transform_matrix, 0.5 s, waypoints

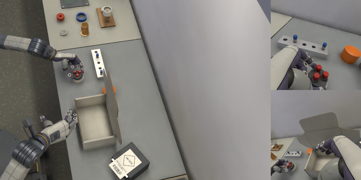R 460 -212 284, 3 85 -53, 100 -4 0, 96, tips 15 -10 124, 21 99 126, 4 104 126, -12 105 122, -28 103 103. L 576 120 42, 32 -69 -65, -91 -42 0, 25, tips 14 -19 124, 14 -74 125, 7 -45 62, -11 -43 56, -22 -42 51. Camera 488 -866 1503, 20 49 -85, 97 -25 8
right matrix: 0.022 0.999 0.031 0.460 0.527 -0.038 0.849 -0.212 0.850 -0.002 -0.527 0.284; gripper: 0.096; thumb: 0.015 -0.010 0.124; index: 0.021 0.099 0.126; middle: 0.004 0.104 0.126; ring: -0.012 0.105 0.122; little: -0.028 0.103 0.103
left matrix: 0.271 -0.908 0.318 0.576 -0.591 -0.418 -0.690 0.120 0.760 -0.001 -0.650 0.042; gripper: 0.025; thumb: 0.014 -0.019 0.124; index: 0.014 -0.074 0.125; middle: 0.007 -0.045 0.062; ring: -0.011 -0.043 0.056; little: -0.022 -0.042 0.051

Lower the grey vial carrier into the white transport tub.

right index: 0.021 0.104 0.125; middle: 0.004 0.105 0.125; ring: -0.013 0.105 0.122
left matrix: 0.272 -0.908 0.319 0.576 -0.591 -0.419 -0.689 0.120 0.759 -0.001 -0.651 0.041; gripper: 0.040; thumb: 0.014 -0.009 0.124; index: 0.014 -0.084 0.125; middle: 0.007 -0.044 0.068; ring: -0.011 -0.042 0.059; little: -0.022 -0.041 0.054
